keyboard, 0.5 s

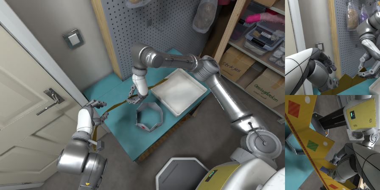R -76 626 330, -63 77 -9, 55 35 -76, 0, tips 17 42 134, 25 55 135, 6 55 134, -11 53 131. L -186 573 245, 36 73 58, 38 45 -81, 25, tips 15 -30 134, 24 -71 136, 6 -71 135, -11 -71 132. Camera 926, -3 88 48, 100 3 0

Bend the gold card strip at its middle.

R> thumb -1 0 0 L> d21 f37 w26 q3 l1 x10 thumb 1 -4 0 index 0 6 0 middle 0 5 0 ring -1 6 0
